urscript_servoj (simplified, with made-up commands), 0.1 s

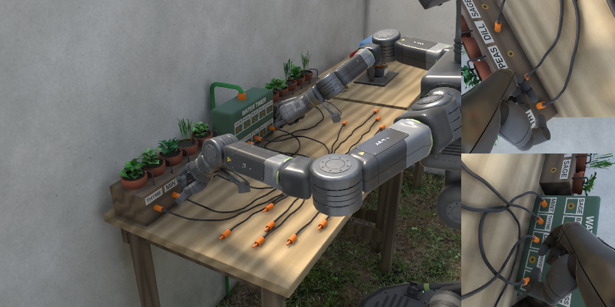R joints 99 28 -105 105 35 -58 22, 578 -53 881, 58 -37 -73, 49 87 -6, 11, tips 17 29 106, 17 65 108, 6 44 74, -10 41 66, -21 39 60. L joints 73 73 -70 86 76 -45 -71, 585 514 879, 53 56 -64, -44 82 36, 11, tips 17 -28 107, 18 -66 108, 6 -43 74, -10 -40 66, -21 -39 60. Torso joints 228. Base. Camera -141 1270 1524, 53 -73 -44, -83 -56 -6
right: servoj([1.7205, 0.4917, -1.8287, 1.8370, 0.6155, -1.0124, 0.3904])
right: rq_move(226)
right: set_thumb([0.017, 0.029, 0.106])
right: set_index([0.017, 0.065, 0.108])
right: set_middle([0.006, 0.044, 0.074])
right: set_ring([-0.010, 0.041, 0.066])
right: set_little([-0.021, 0.039, 0.060])
left: servoj([1.2804, 1.2787, -1.2194, 1.4994, 1.3303, -0.7891, -1.2402])
left: rq_move(225)
left: set_thumb([0.017, -0.028, 0.107])
left: set_index([0.018, -0.066, 0.108])
left: set_middle([0.006, -0.043, 0.074])
left: set_ring([-0.010, -0.040, 0.066])
left: set_little([-0.021, -0.039, 0.060])
set_torso([0.228])
set_base([0.000, 0.000, 0.0000])

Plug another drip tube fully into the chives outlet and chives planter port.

right: servoj([1.7085, 0.5294, -1.8217, 1.9086, 0.5730, -1.1895, 0.5306])
right: rq_move(225)
left: servoj([1.2895, 1.3123, -1.2672, 1.6027, 1.1190, -0.7683, -0.8675])
left: rq_move(224)
left: set_index([0.017, -0.067, 0.108])
left: set_middle([0.006, -0.043, 0.075])
set_torso([0.229])
set_base([0.000, 0.000, -0.0003])
